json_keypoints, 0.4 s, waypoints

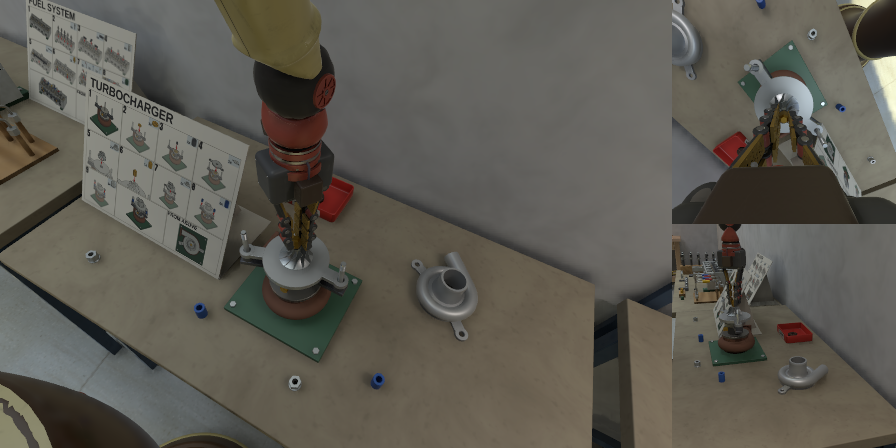R 453 -265 212, 1 0 -100, -56 83 0, 13. Base. Camera 115 -308 672, 63 -4 -78, 5 -99 9
{"arm": {"points": [452.0, -264.4, 331.6, 461.8, -278.1, 211.6, 443.4, -251.0, 211.5]}, "base": [0.0, 0.0, 0.000]}

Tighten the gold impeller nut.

{"arm": {"points": [451.7, -264.7, 331.8, 454.4, -286.5, 211.8, 449.4, -242.9, 211.8]}, "base": [0.2, -0.2, 0.000]}
